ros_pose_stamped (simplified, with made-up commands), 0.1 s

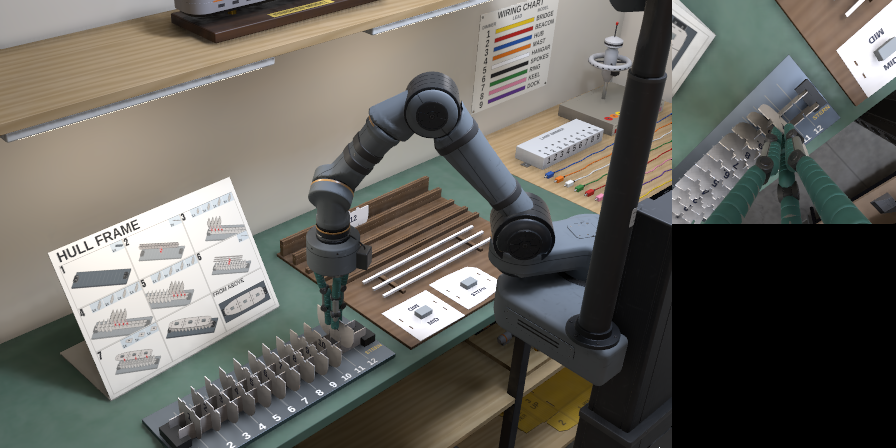R 372 372 93, 0 -2 -100, 1 -100 2, 5. Base. Camera -621 1228 1125, 64 -56 -53, -65 -76 1
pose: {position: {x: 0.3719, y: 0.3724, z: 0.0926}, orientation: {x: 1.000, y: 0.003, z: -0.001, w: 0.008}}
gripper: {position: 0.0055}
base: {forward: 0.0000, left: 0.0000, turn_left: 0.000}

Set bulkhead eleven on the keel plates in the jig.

pose: {position: {x: 0.3719, y: 0.3724, z: 0.0826}, orientation: {x: 1.000, y: 0.003, z: 0.000, w: 0.008}}
gripper: {position: 0.0000}
